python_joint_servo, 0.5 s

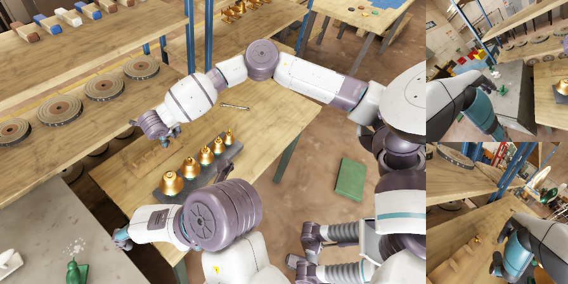R joints 127 11 -122 66 -89 98 -33, 852 -104 93, 0 -1 -100, -11 -99 1, 12, tips 24 35 133, 26 81 135, 9 54 92. L joints 107 75 -43 123 75 -102 54, 593 399 437, 0 -1 -100, -97 -24 0, 119, tips 21 14 152, 30 -130 154, 6 -130 154. Torso joints 435. Base. Camera 445 544 992, 20 -61 -77, -94 -34 3
right.servo_j([2.212, 0.185, -2.130, 1.151, -1.546, 1.717, -0.574])
right.gripper.move(0.012)
right.move_thumb(0.024, 0.035, 0.133)
right.move_index(0.026, 0.081, 0.135)
right.move_middle(0.009, 0.054, 0.092)
left.servo_j([1.872, 1.302, -0.756, 2.145, 1.314, -1.788, 0.935])
left.gripper.move(0.119)
left.move_thumb(0.021, 0.014, 0.152)
left.move_index(0.030, -0.130, 0.154)
left.move_middle(0.006, -0.130, 0.154)
torso.move(0.435)
base.move(0.000, 0.000, 0.000)

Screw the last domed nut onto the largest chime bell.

right.servo_j([2.215, 0.324, -2.164, 1.343, -1.888, 1.371, -1.025])
right.move_thumb(0.025, 0.035, 0.133)
right.move_middle(0.009, 0.054, 0.093)
